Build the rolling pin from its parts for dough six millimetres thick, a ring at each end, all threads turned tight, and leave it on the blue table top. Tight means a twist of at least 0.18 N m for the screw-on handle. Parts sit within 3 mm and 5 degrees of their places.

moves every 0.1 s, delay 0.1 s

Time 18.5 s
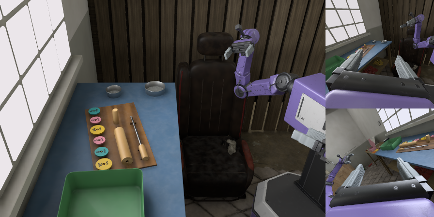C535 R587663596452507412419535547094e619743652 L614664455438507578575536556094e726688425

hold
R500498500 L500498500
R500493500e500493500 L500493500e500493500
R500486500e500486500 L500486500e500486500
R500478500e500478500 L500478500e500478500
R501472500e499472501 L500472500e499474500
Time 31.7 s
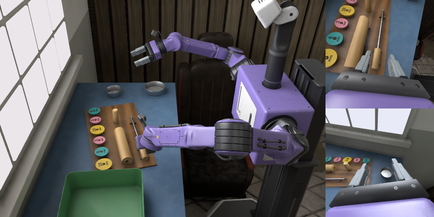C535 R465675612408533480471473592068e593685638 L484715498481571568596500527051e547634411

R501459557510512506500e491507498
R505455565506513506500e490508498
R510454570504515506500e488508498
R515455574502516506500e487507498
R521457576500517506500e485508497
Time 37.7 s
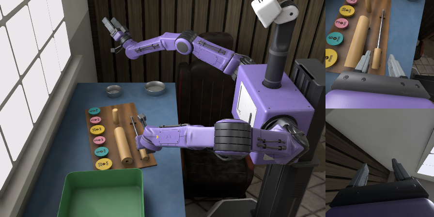C535 R428647669439444556458462417068e529648597 L484715498481571568596500527051e547634411

R492530485456498521500
R490531481456498520500
R488531474456497518500
R487530469456497517500
R485527461456497516500
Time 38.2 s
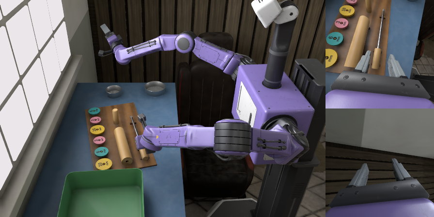C535 R424661660450476583481409463068e528647595 L484715498481571568596500527051e547634411

R484523455456497516500
R483516447457496515500
R484511441457495513500
R485509436457494512500
R486512435456493512500
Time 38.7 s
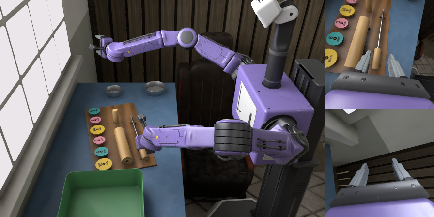C535 R417669638445522581504404528068e529642594 L484715498481571568596500527051e547634411

R489519435457491511500
R494528436459489509500
R500537438462486508500
R505544441464485507500
R510549445468483506500
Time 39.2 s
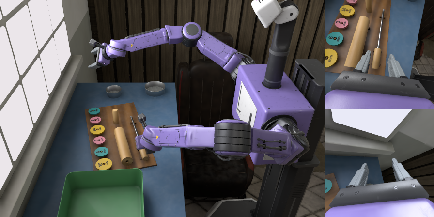C535 R414680609429554546507441580068e534640600 L484715498481571568596500527051e547634411

R513553449471482505500
R515555452473481504500
R516554454474482504500
R516550457476483504500
R516545462479485504500
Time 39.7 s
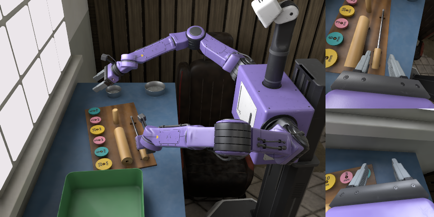C535 R420702586419559500486480597068e540650615 L484715498481571568596500527051e547634411

R513536470484488503500
R510528479488491502500
R506517488
R503508495497497500500
hold
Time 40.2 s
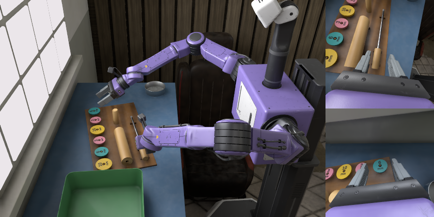C535 R424714576419553476472500596068e542659620 L484715498481571568596500527051e547634411

hold
hold
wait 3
R497505498 L498505502
R493511497 L496512504
R488518495 L494519507
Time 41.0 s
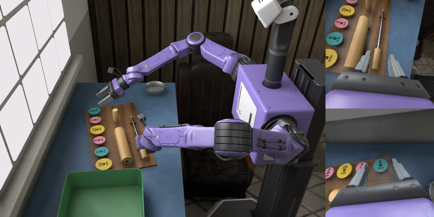C535 R424715575419553475471500596068e542659619 L484715498481571568596500527051e547634411

R484522494 L494524509500499500500
R483522494500500501500 L495524510
R485520495 L496523511
R488516497 L497517509
R491512498 L498513508
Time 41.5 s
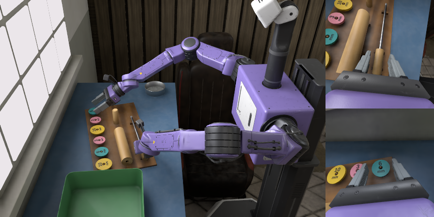C535 R418724573419553475471500596068e536664613 L482725502481571568596500528051e541640415

R495507499
L500503502
hold
hold
R500500500
